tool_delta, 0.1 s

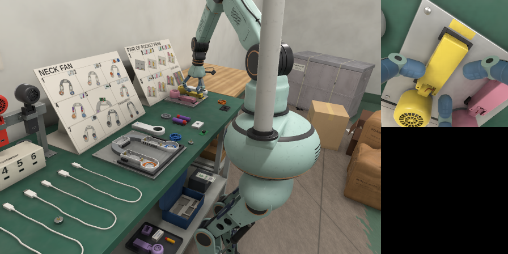R 64 476 1422, -1 100 0, -42 0 -91, 46, tips 0 -32 132, 26 16 132, -26 16 132. Base. Camera 1315, 4 44 90, 100 -8 0

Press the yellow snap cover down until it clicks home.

R500500500500500500501t500500500i502500501m499500500 B500500500
